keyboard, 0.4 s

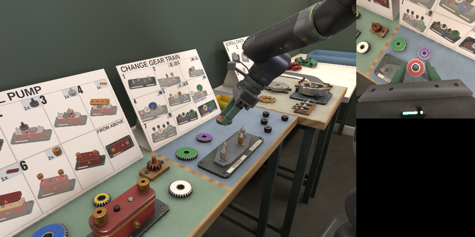R 148 335 731, -55 83 7, 12 0 99, 51. Camera 442, 0 42 91, 100 1 0

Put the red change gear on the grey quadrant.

> a13 f8 s86 q2 x10
